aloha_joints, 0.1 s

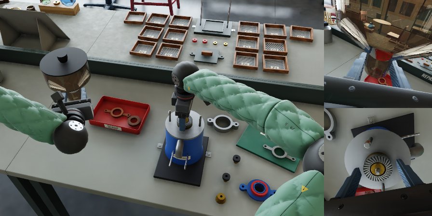R joints 118 34 -118 97 -69 76 -39, 813 -143 194, 0 0 -100, -100 -7 0, 74. L joints 133 36 -121 137 -138 109 -58, 668 181 371, 86 48 -16, 49 -87 0, 47. Torso joints 506. Base. Camera 102 -318 1016, 65 24 -72, 31 -95 -4
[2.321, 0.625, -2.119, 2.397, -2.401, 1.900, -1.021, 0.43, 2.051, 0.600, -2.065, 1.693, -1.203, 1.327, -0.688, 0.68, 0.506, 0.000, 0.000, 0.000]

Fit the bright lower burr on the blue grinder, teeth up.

[2.321, 0.625, -2.120, 2.397, -2.402, 1.901, -1.020, 0.34, 2.056, 0.600, -2.060, 1.691, -1.197, 1.335, -0.690, 0.68, 0.506, 0.000, 0.000, 0.000]
